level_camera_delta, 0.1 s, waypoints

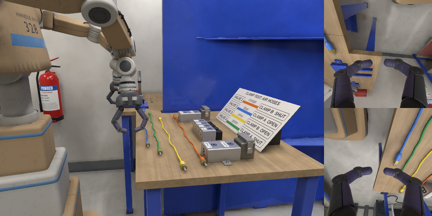R -113 267 708, 6 98 -20, 96 0 27, 23, tips 0 -20 130, 0 20 130. L -250 264 1174, -10 94 33, -96 0 -29, 24, tips 0 21 130, 0 -20 131. Base. Camera 1063, 0 24 97, 100 1 0

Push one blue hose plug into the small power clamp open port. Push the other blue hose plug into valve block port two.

R500500501500499500499t500500500i500500500 L500501501499500500499t500500501i500500500 B551540444
